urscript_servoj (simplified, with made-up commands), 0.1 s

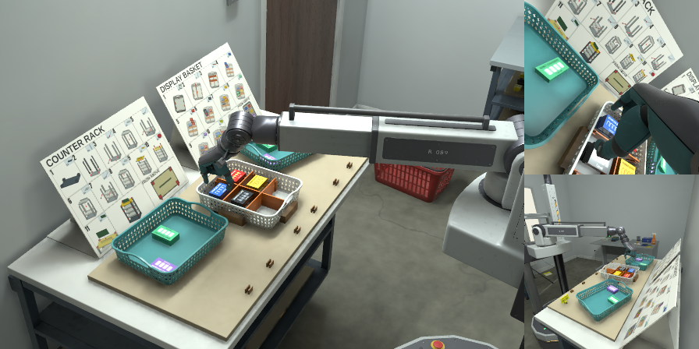R joints -31 88 205 -20 -62 24, 728 354 133, -8 -15 -99, 98 15 -10, 37, tips 15 9 122, 15 86 123, 7 36 86, -8 31 79, -18 32 70. Torso joints 704. Base. Camera -297 1367 1139, 54 -63 -56, -76 -65 1
servoj([-0.5392, 1.5408, 0.205, -0.3456, -1.0874, 0.4250])
rq_move(153)
set_thumb([0.015, 0.009, 0.122])
set_index([0.015, 0.086, 0.123])
set_middle([0.007, 0.036, 0.086])
set_ring([-0.008, 0.031, 0.079])
set_little([-0.018, 0.032, 0.070])
set_torso([0.704])
set_base([0.000, 0.000, 0.0000])

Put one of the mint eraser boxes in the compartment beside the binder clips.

servoj([-0.5447, 1.5340, 0.209, -0.1665, -0.9532, 0.0015])
set_middle([0.007, 0.036, 0.085])
set_ring([-0.008, 0.031, 0.077])
set_little([-0.017, 0.032, 0.071])
set_base([0.000, 0.000, 0.0002])
